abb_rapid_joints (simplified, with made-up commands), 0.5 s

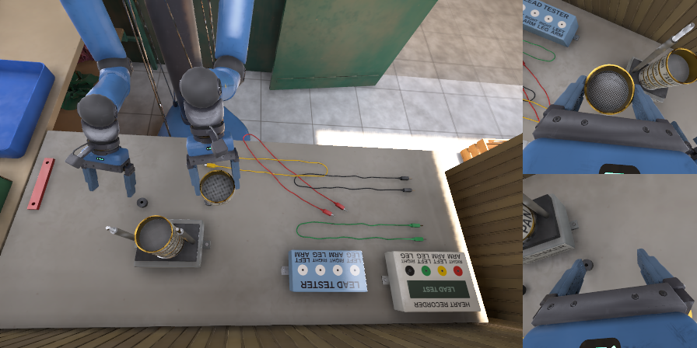R joints 1 -1 125 -14 -90 -160, 516 -277 80, 53 -25 -81, -43 -90 0, 94. L joints -26 31 106 -13 -100 -166, 631 2 213, 61 -6 -79, -9 -100 0, 81. Torso joints 633. Camera 835 -9 780, -33 20 -92, 29 95 10
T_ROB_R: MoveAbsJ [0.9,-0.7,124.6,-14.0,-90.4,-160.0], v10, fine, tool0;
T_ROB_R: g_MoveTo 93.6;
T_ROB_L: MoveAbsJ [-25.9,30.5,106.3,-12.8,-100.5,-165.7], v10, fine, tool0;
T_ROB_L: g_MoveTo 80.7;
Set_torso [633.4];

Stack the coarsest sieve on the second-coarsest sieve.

T_ROB_L: MoveAbsJ [-35.1,39.9,94.8,-12.1,-98.0,-165.8], v300, fine, tool0;
T_ROB_L: g_MoveTo 70.8;
